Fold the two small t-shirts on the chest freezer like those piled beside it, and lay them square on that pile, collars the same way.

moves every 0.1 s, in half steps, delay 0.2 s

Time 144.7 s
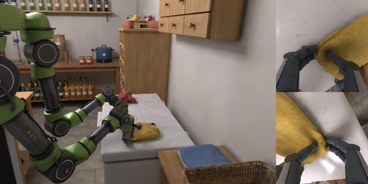C519 R490655494511596526463529412020t500482646i512518646m488520645e429619395 L483655525526596486585471456020t500518646i512481646m488480646e397626479

Rt500506500i500495500m500497501 Lt500495500i500504501
Rt500506500i500495500m500497501 Lt500494500i500504501m500504501
Rt500506500i500495500m500497501 Lt500494500i500505500m500505500
Rt500502499i500495500m500496501 Lt500493499i500506500m500505500
Ri500494500m500496501 Lt500499499i500506500m500506500
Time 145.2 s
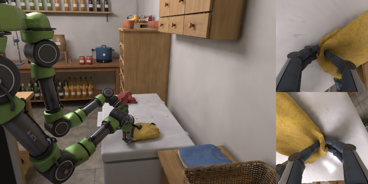C519 R490655495512595528463531412010t500487647i512513647m488516646e428620394 L484655524527595485584469456010t500513646i512486647m488485647e397626479

Ri500493499m500495500 Li500507499m500506499
Ri500493499m500494500 L496504499500500500500i500508499m500507499
Ri500493499m500494500 Li500507499m500507499
Rt500502499i500493499m500494500 L498502498i500507499
Ri500493499m500493499 Li500508499m500507499
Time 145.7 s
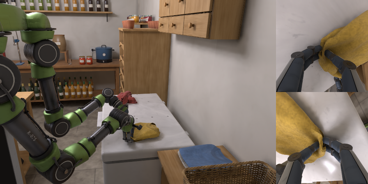C519 R490655495512595529463531412005t500486646i512507648m488510647e428620394 L484655524528595485584468456006t500514647i512492648m488490647e396626478

Rm500493499 Lm500507499
Rt500503499m500493499 Li500504499m500508499
Rt500507498i500493497m500494498 Lt500491497i500508497m500507497
Rt500518492i500485492m500487493 Lt500480491i500516492m500514493
Rt500528485i500477487m500479488 Lt500470484i500523487m500522488
R498500498t500531483i500475486m500477487 L498498500t500468481i500525485m500523486
R501490496498500498500t500530483i500476486 L500488500502500500500t500468482m500523487
R503480496 L500478502502500498500
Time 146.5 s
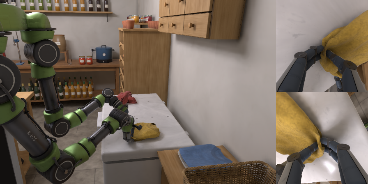C519 R491655495512595529463531412002t500485646i512503647m488506647e428620394 L484655524528595485584468456003t500515646i512496648m488495647e396626478

R505472497499500496500 L502470502
R507464497499500496500 L501464504505500497500
R509460496497500495500t500529484 L504460503
R511456498497500495500 L504456503505500497500
R513454498499500496500 L506454503
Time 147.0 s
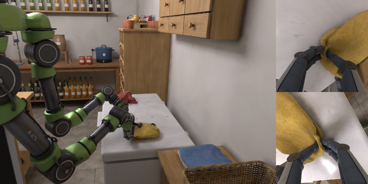C519 R492651495514595527464531412001t500486645i512503647m488506647e429619395 L484650525529595487584468455002t500515646i512496648m488495647e397626479

R512452500499502494500 L507450503503500496500
R514448501 L511448504503500496500
R514446501499500494500 L513446505503500496500
R514444501 L514444503503500496500
R516442501499500494500 L518442503503500496500
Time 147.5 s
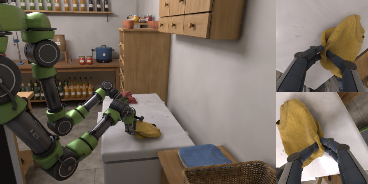C519 R495641495517595526465531412001t500486645i512503647m488506647e431618397 L486641526531595489583468455002t500515646i512496648m488495647e400626482

R518440501 L518440503503500494500
R520440502499500494500 L520440504
R522440502 L522440504503500494500
R524442503499500496500 L526442505
R528442505 L528444505502498498500
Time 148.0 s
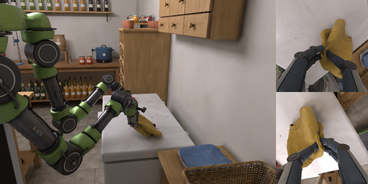C519 R499630496521594526466531411001t500486645i512503647m488506647e435615402 L490629528533594491582466454002t500515646i512496648m488495647e405625487

R529446506498502500500 L531446508
R533448506 L533448508502500502500
R535450507 L537448507502500502500
R537450507498500500500 L537450507
R537452507 L537452507502500502500
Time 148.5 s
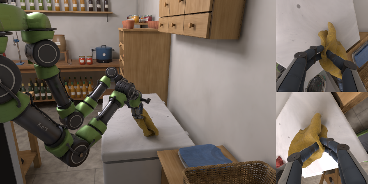C519 R505619498522594524466531411000t500487645i512502647m488506647e441610407 L497618530534594492582467454002t500515646i512496648m488495647e414622494

R537452507498500500500 L535452507
R533454506498500502500 L531452506502500502500
R528454505497500504500 L528454505
R524456505497500504500 L524456505501498504500
R522456504495502503500 L522456504501498504500
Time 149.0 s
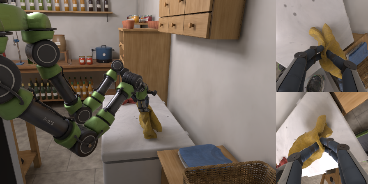C519 R513609500521595523466529411000t500487645i512502647m488506647e448603413 L504609531532595493583469454002t500515646i512496648m488495647e423617501

R520458502495502503500 L520458502501500506500
R516460501495502503500 L516460501501500506500
R514464501497500504500 L514464501501500506500
R512466502497500504500 L512466502503500505500
R508474500497500504500 L508472500501500504500
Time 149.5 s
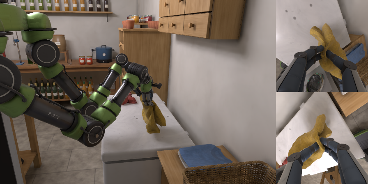C519 R517601501519596520464525410000t500487645i512502647m488506647e453596418 L509601533528596493584472454002t500515646i512496648m488495647e431612506

R504482499 L504482499
hold
R498494498
hold
hold
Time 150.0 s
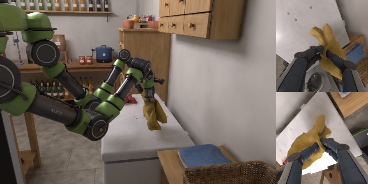C519 R519597501517597518464523410000t500488645i512502647m488506647e455593419 L510597533526596494585474454002t500515646i512496648m488495647e434610507

hold
hold
hold
hold
hold
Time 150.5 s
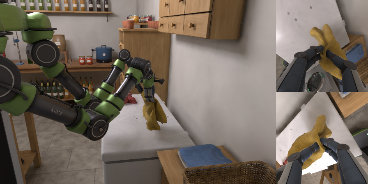C519 R519597501517597518464523410000t500488645i512502647m488506647e455593419 L510597533526596494585474454002t500515646i512496648m488495647e434610507

hold
hold
hold
hold
hold
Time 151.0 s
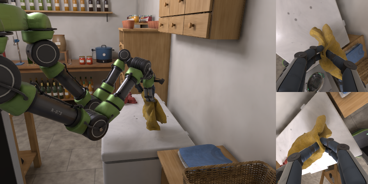C519 R519597501517597518464523410000t500488645i512502647m488506647e455593419 L510597533526596494585474454002t500515646i512496648m488495647e434610507

R506498489 L508496491
R516498483500500498500 L516496483502500498500
R525496476 L525496476
R530496471501502496500 L530496471503500496500
R535496468 L534496470
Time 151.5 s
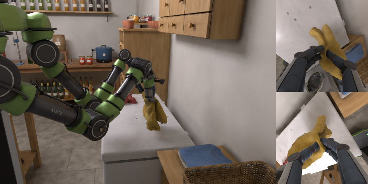C519 R520597500517597518464523410000t500488645i512502647m488506647e456593418 L512597532526596494585474454002t500515646i512496648m488495647e435610506

R535496468501502496500 L537494468501500496500
R539496465501502496500 L539494465501502496500
R542494463501502494500 L544494464503502494500
R544494460 L546496460503502494500
R547496458501500494500 L548496460503500494500
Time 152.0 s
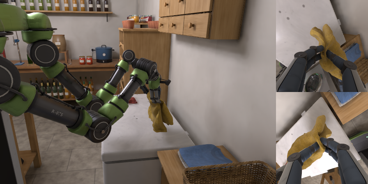C519 R528597494520596518464524410000t500487645i512502647m488506647e459593415 L520596526528596495584473453002t500515646i512496648m488495647e439609504

R547496456501500494500 L551496457501500494500
R549496454499502494500 L551496455501500494500
R552496453499502494500 L554496453503502494500
R554496451 L556494452503502494500
R556498450501502494500 L558496452503502494500
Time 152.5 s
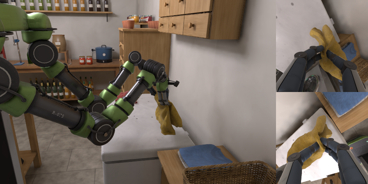C519 R538596486524595518464526410000t500487645i512502647m488506647e463593411 L531596518531595496583471452002t500515646i512496648m488495647e443607499

R559498448501502494500 L558496450503502494500
R559498448502502492500 L561496448503502494500
R559496448 L561496448503502493500
R559498446499502494500 L561496448
R559496446499502494500 L561498447502500492500
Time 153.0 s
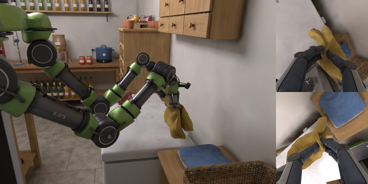C519 R551596476528594518464528411000t500487645i512502647m488506647e468592406 L543596508534594497581469450002t500515646i512496648m488495647e449604495

R561498447500502492500 L563496447502500492500
R561498447502502492500 L563496447502500492500
R561498447502502492500 L563498447503500493500
R561500447502502492500 L561498447503502493500
R559498448502502492500 L561498447503502493500
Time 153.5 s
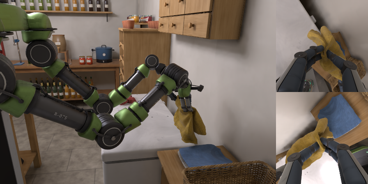C519 R564596466532593518464529411000t500487645i512502647m488506647e474589401 L557595498538592498580466450002t500515646i512496648m488495647e455601489

R559500448500502492500 L559498448502502492500
R556498450500502492500 L558498450502500490500
R556500450500502492500 L556500452
R554500451502502492500 L556500452503500493500
R552500453502502492500 L554500453503500493500
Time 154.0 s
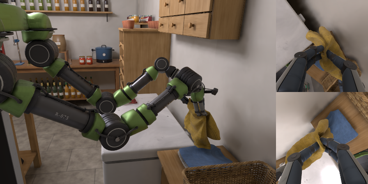C519 R577596455537591517465531412000t500487645i512502647m488505647e478586396 L570596487543590500577463449002t500515646i512496648m488495647e460597484

R549500454502502492500 L551500455503500493500
R547502456502502492500 L549498456502502492500
R547500458 L546500460502502492500
R544500462501500494500 L544500462
R542500463499500494500 L542500463503500494500
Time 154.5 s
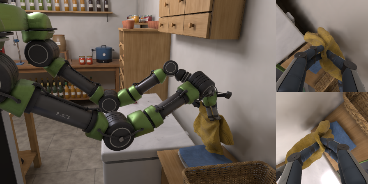C519 R588597446542589518465533412000t500487645i512502647m488505647e483583392 L582596478547589501576461448002t500515646i512496648m488495647e465592480

R537502464499500494500 L539500467503500494500
R535500468501502494500 L537500468501500494500
R532500470501502494500 L534500470
R530500473 L530500473501500496500
R525498476 L525500476501500496500
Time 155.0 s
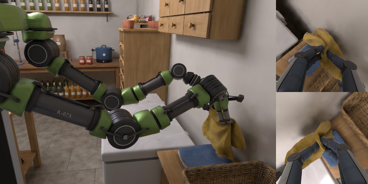C519 R597597439545588517466535413000t500487645i512502647m488505647e486579389 L591597471550587502574459447002t500515646i512496648m488495647e469587476

R516498483500500498500 L516498483
L508498491
hold
hold
hold
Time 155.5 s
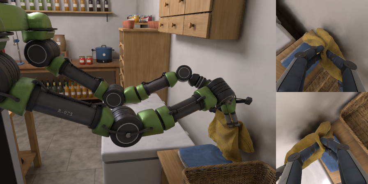C519 R602598435546587517466535413000t500488645i512502647m488505647e488576387 L595597468551586502573458447002t500515646i512496648m488495647e471584475

hold
hold
R496498501 L495498503
hold
hold
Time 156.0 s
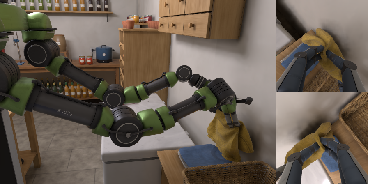C519 R602598435547587517467536413000t500488645i512502647m488505647e488576387 L595597468551586502573458447002t500515646i512496648m488495647e471584475

hold
hold
hold
hold
R498498500501500494500 L500498500501500494500
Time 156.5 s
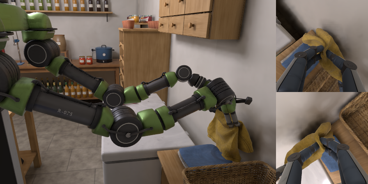C519 R602598436547587517467536413000t500488645i512502647m488505647e488576387 L595597468551586502573458447002t500515646i512496648m488495647e471584475

R500500500502500490500 L502500500502500490500
R502502500503500484500 L504502501503500484500
R504504501503500482500 L504504501503500482500
R504504501504500478500 L504504501504500478500
R506504501505500476500 L506506501505500476500
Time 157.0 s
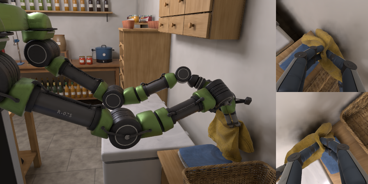C519 R602598436551584518469538413000t500488645i512502647m488505647e486580387 L596597468556583503571454446002t500515646i512496648m488495647e469587475

R506508501505500474500 L506506501505500474500i500524486
R508506502505500474500 L508504502505500474500
R506506501505500476500 L508506502505500474500
R506504501505500476500 L508504502505500476500
R504504501504500480500 L504506501504500480500
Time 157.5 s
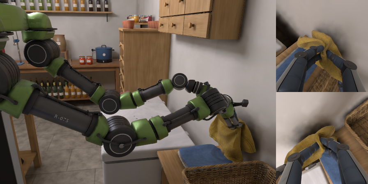C519 R604599436563575521475545414000t500488645i512502647m488505647e483585386 L598598469567574505564446445002t500515646i512496647m488496647e466591474

R502504500503502482500 L502504500503500484500
R496508499 L496508499502500488500
R490512498 L490512498
R482518497 L482516497
R476522495 L476522495
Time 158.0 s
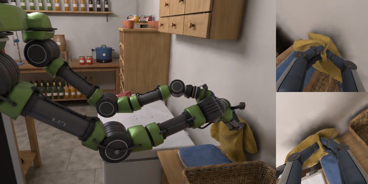C519 R606601436573565522481550416000t500488645i512502647m488505647e479590385 L600600469577564507556439443001t500515646i512497647m488496647e462596474

R472524495 L472524495
R469524494 L469524494
R465524493 L465524493
R463524493 L463524493
R461522492 L461524492
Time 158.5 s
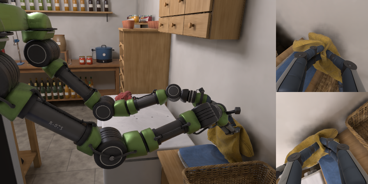C519 R601606435573565522481550416000t500488645i512502647m488505647e474596384 L595605468577563507555439443001t500515646i512497647m488496647e457601474

R461520492 L461520492
R461518492 L463518493
R465514493 L465516493
R467512494 L467512494
R472510497 L471510494
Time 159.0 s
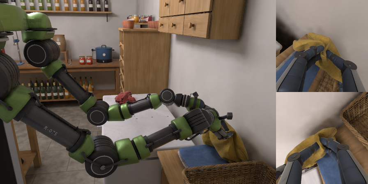C519 R594610434573565522481550416000t500488645i512502647m488505647e469602383 L588609467577563507555439443001t500515646i512497647m488496647e451606473

R480506498
hold
L496498499
hold
hold
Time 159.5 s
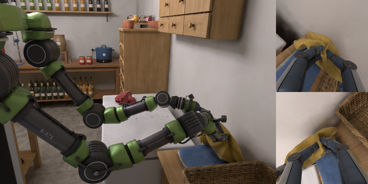C519 R590612433573565522481550416000t500488645i512502647m488505647e465606382 L584611466577563507555439443001t500515646i512497647m488496647e447609473

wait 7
R490500498 L490502498
R484504497 L484506497500500502500
R476510495 L476510495
R474512495500498502500 L472512495
R471516494 L471516494500500502500
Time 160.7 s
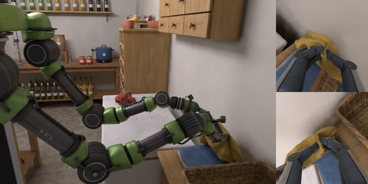C519 R588613433573565522481550416000t500488645i512502647m488505647e463607381 L582613465577564507556439443001t500515646i512497647m488496647e445610473

R469516494500500502500 L471518494
R467522494500500502500 L469520494500500502500
R467524494499500504500 L467522494500500502500
R467526494 L465526493499500504500
R465528493 L465528493
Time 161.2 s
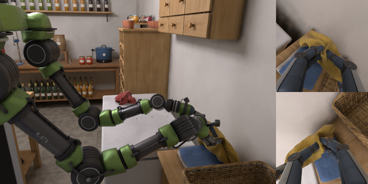C519 R582617432572566522480549415000t500488645i512502647m488505647e458611380 L576617464576565507556440443001t500515646i512497647m488496647e440614473

R465530493500500502500 L465530493499500504500
R465532493499500504500 L465532493
R465534493 L465534493499500504500
R465536493499500504500 L465538493
R467538494 L467538494499500504500
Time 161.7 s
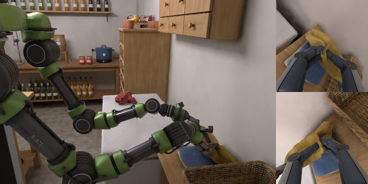C519 R575624431570568522479548415000t500488645i512502647m488505647e452615378 L569623463574567507558441444001t500515646i512497647m488496647e433617472

R469538494499500504500 L469540494
R471540494499500504500 L472538495499500504500
R474538495499500506500 L474538495499500504500
R476538495 L478538496499500506500
R480538496499500506500 L478538496499500506500
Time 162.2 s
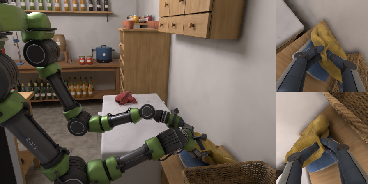C519 R569632429568570521478547415000t500488645i512502647m488505647e446618377 L563631462572569506559442444001t500515646i512497647m488496647e427620472

R482536497499500506500 L482536497499500506500
R484534497499500506500 L484534497499500506500
R484532497499500506500 L486532497499500506500
R486530497 L486530497
R488526498501500504500 L488526498499500504500
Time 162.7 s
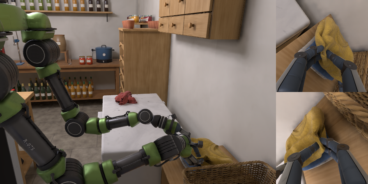C519 R566639429566573521476546414000t500488645i512502647m488505647e444619376 L560639461570571506562444444001t500515646i512497647m488496647e425621472

R492522498 L490522498
R494514499500500502500 L494514499
L496508499500500502500
hold
hold
